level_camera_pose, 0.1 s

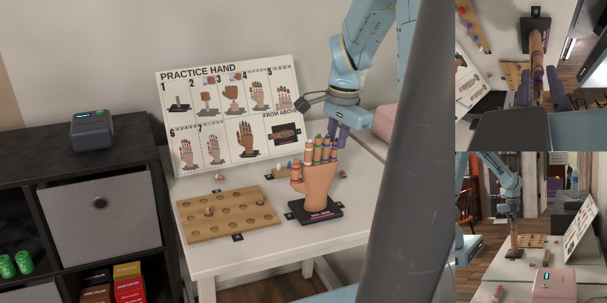R 222 413 740, -9 100 -2, 49 2 -87, 21. Base. Camera 608, -2 51 86, 100 3 0
R556603435491600498549502413021 B500500500

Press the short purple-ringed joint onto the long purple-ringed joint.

R556603435480598493548504413021
